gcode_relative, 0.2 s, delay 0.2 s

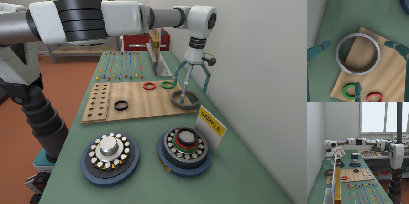R 768 -63 920, 0 1 -100, -100 -4 0, 151, tips 0 -82 199, 71 41 200, -71 41 200. Base. Camera 577 -606 1270, 5 80 -60, 100 -4 3

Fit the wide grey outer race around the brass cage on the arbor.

G91 G1 X-0.1 Y0.1 Z-10.7 A0.0 B0.0 C0.0 S151.8
